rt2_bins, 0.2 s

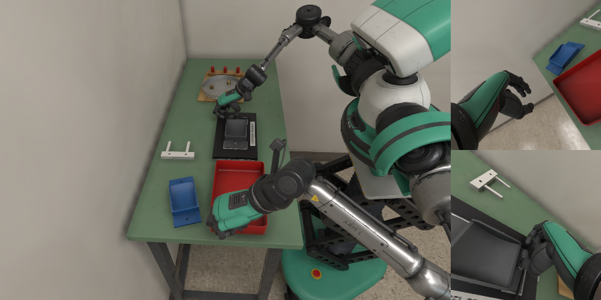R 513 -214 34, 1 1 -100, 100 -9 1, 5, tips 17 32 106, 18 62 108, 6 44 74, -10 41 66, -21 39 60. L 464 332 169, 0 1 -100, -100 1 0, 21, tips 15 -29 124, 24 -65 125, 6 -64 125, -10 -40 66, -22 -39 60. Base. Camera 448 622 695, 6 -70 -71, -100 -7 -2

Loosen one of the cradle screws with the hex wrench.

0 128 127 123 128 128 128 241 128 128 128 128 128 128 128 128 128 128 128 128 128 128 128 128 128 128 128 128 128 200 128 128 128 128 128 128 128 128 128 128 128 128 128 128 128 128 128 128
